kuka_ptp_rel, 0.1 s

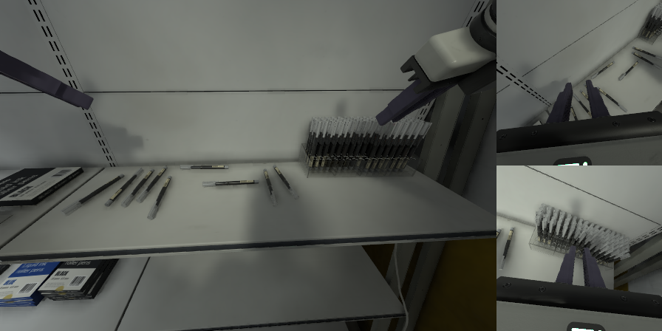R joints 123 43 -82 99 84 -88 32, 561 -187 1278, 69 7 -72, 33 -92 22, 16. L joints 100 82 -37 105 103 -103 12, 405 405 1314, 70 -23 -67, -31 -95 0, 30. Torso joints 374. Base. Head 13 31. Camera 158 20 1367, 84 20 -51, 23 -97 0

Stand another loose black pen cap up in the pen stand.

R: PTP_REL {A1 -0.58, A2 0.03, A3 1.18, A4 -0.25, A5 3.12, A6 0.51, A7 -9.51}
R: GRIP(20.7)
L: PTP_REL {A1 0.03, A2 -0.10, A3 -0.02, A4 -0.09, A5 -0.07, A6 -0.05, A7 -0.01}
